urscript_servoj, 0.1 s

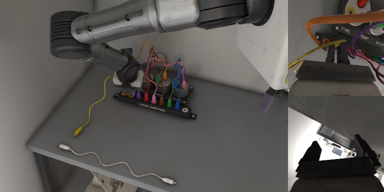R joints -31 5 -15 124 41 -103 32, 126 -67 983, -36 61 -71, -31 -79 -52, 94. L joints 54 49 -108 87 41 -28 41, 464 297 899, 33 -18 -93, -48 -87 0, 11. Torso joints 681. Base. Camera -582 568 1827, 71 -22 -66, -29 -96 0
servoj([-0.5445, 0.0829, -0.2534, 2.1576, 0.7099, -1.7905, 0.5661]) # right
rq_move(0) # right
servoj([0.9437, 0.8511, -1.8810, 1.5229, 0.7201, -0.4896, 0.7173]) # left
rq_move(226) # left
set_torso([0.681])
set_base([0.000, 0.000, 0.0000])

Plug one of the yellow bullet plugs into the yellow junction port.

servoj([0.9333, 0.8481, -1.8794, 1.5103, 0.7151, -0.4799, 0.7172]) # left
rq_move(255) # left
set_base([0.000, 0.000, 0.0004])
